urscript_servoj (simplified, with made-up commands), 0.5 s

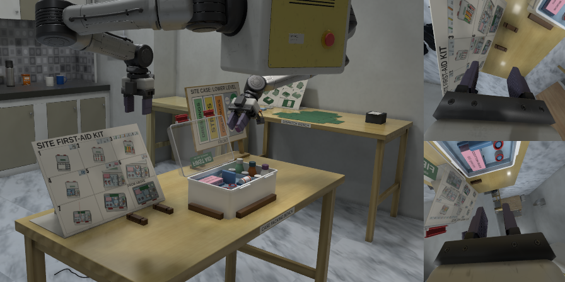R joints 62 49 -101 119 97 -41 126, 322 -95 288, -27 66 -71, -94 -33 6, 32. L joints 80 54 -102 121 74 -76 10, 420 234 348, 0 0 -100, -87 -50 0, 57. Torso joints 578. Base. Camera -896 827 588, 81 -54 -23, -55 -83 3
right: servoj([1.0768, 0.8625, -1.7541, 2.0770, 1.6868, -0.7074, 2.1917])
right: rq_move(169)
left: servoj([1.3987, 0.9340, -1.7786, 2.1075, 1.2958, -1.3335, 0.1710])
left: rq_move(101)
set_torso([0.578])
set_base([0.000, 0.000, 0.0000])

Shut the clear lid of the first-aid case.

right: servoj([1.1963, 0.6171, -1.6379, 1.8124, 1.9571, -0.9322, 2.2371])
set_base([0.000, 0.000, -0.0002])
